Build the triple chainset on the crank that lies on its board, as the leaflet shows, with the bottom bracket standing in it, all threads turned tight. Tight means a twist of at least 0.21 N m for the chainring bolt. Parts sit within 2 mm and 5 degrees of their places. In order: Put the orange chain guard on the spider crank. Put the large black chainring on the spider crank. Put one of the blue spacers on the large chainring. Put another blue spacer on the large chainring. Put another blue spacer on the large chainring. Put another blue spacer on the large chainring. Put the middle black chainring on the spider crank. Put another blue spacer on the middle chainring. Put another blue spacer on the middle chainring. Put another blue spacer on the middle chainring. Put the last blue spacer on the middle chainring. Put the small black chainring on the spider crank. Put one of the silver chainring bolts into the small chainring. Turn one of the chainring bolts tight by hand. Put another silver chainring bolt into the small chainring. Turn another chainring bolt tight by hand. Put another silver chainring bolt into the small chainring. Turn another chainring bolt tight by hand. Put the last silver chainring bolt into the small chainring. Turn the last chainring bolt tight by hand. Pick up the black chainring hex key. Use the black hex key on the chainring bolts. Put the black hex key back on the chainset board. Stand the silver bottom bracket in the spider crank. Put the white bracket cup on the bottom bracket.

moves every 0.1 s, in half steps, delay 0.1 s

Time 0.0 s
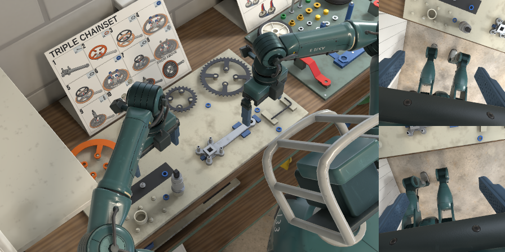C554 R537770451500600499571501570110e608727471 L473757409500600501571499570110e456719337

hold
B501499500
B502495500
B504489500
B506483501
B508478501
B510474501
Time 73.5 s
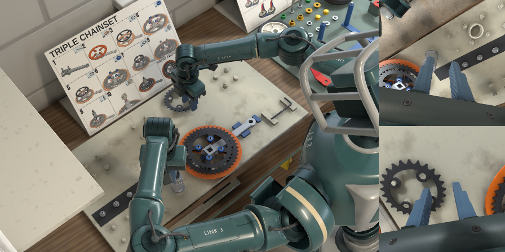C554 R489831504501600500564500423034e562762499 L475799419500600500400500507025e474738344

hold
R498508504
R497518507
R498522504501500502500
R500518500
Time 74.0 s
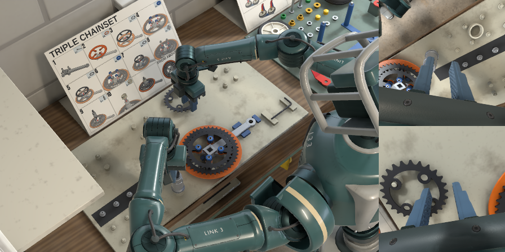C554 R488834505500600500564500423034e562764499 L475799419500600500400500507025e474738344

R501510502
R500504500
hold
hold
R500500500500500500466
hold
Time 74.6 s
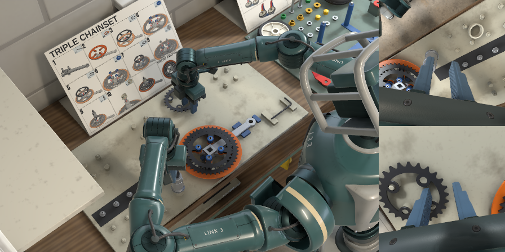C554 R489835505500600501564501423034e562765499 L475799419500600500400500507025e474738344

hold
hold
hold
hold
R500498500
R500490500
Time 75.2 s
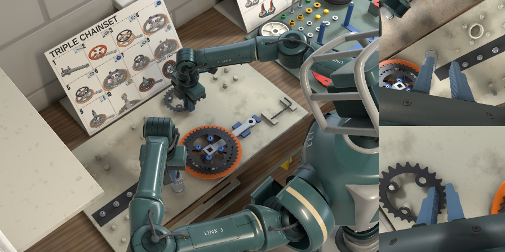C554 R489835505500600501564501423014e562764499 L475799419500600500400500507025e474738344

R500482500
R500476500
R500476500
R500484500
hold
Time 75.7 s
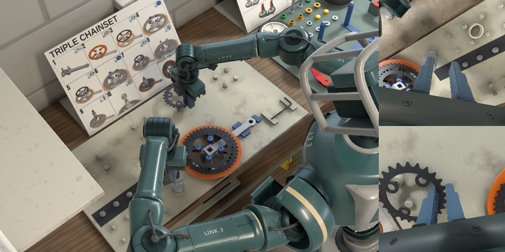C554 R489830505500600501564501423014e562762500 L475799419500600500400500507025e474738344

hold
hold
R512494472
R527490440e521472527 Le500500500
R542488413
R549486395
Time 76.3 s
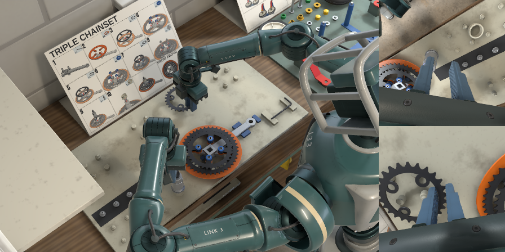C554 R491829498499600501564501423014e565759503 L475799419500600500400500507025e474738344

R551484384499500498500
R553484383
R553486383
R551488387
R539498409
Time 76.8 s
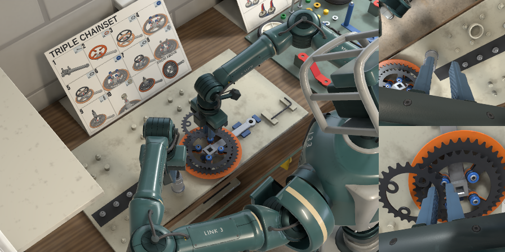C554 R506825465499600500564501423014e567750504 L475799419500600500400500507025e474738344

R527506437
R514506468
hold
R499500498
hold
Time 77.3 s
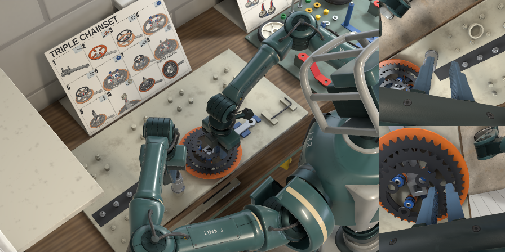C554 R511825453500600500564500423014e565750502 L475799419500600500400500507025e474738344

R500500500502500499500
hold
R500502500
R500506500
R500508500
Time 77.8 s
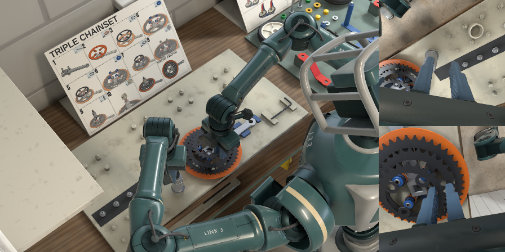C554 R511825453500600500564500423014e564750501 L475799419500600500400500507025e474738344

R500508500
R500510500
R500510500501500502500
R499508498
R499508498
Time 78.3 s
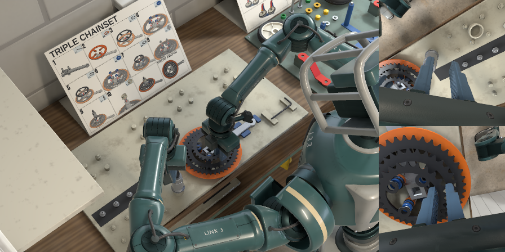C554 R511828453500600501564501423014e564752501 L475799419500600500400500507025e474738344

R500510500
R500510500
R500508500
hold
hold
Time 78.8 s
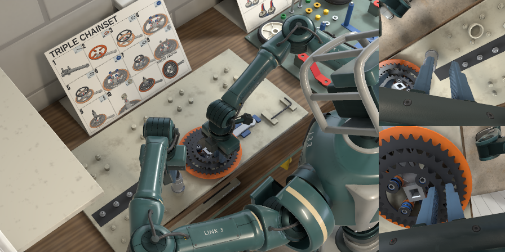C554 R511830453499600501564501423014e564753501 L475799419500600500400500507025e474738344

Le496516501
Le492532498
Le491536501
Le491538501
Le492538503
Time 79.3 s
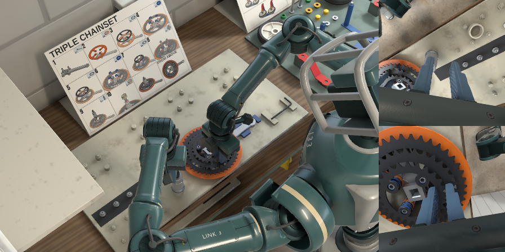C554 R511830453499600501564501423014e564753501 L475799419500600500400500507025e472743343

Le494534502
Le494536502
Le495532506
Le495532503
Le496534508
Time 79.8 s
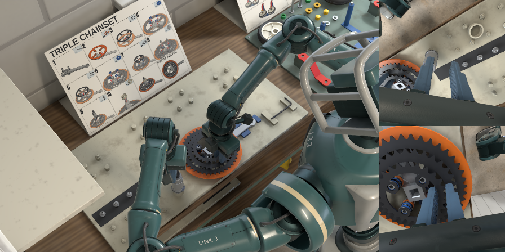C554 R511830453499600501564501423014e564753501 L475799419500600500400500507025e470753344

Le496534508
Le495534511
Le496534512
Re500502500 Le497548514
Le498568521
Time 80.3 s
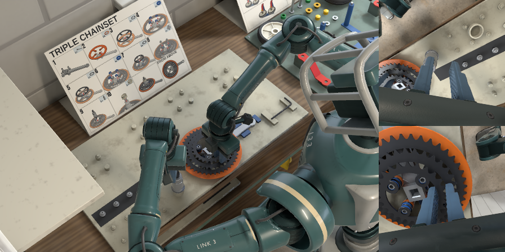C554 R511830453499600501564501423014e564753501 L475799419500600500400500507025e469762346

Le500554517
Le501534512
hold
hold
hold
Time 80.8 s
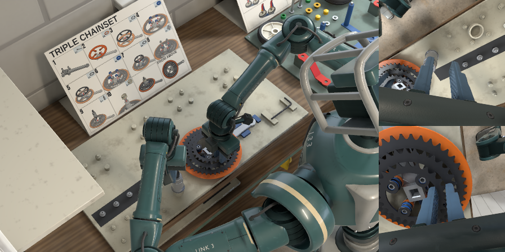C554 R511830453499600501564501423014e564753501 L475799419500600501400500506025e470771348

R500500500500500500500 L501500502
hold
hold
hold
R500500500500500500510 L500500500498500501496
R500500500500500500509
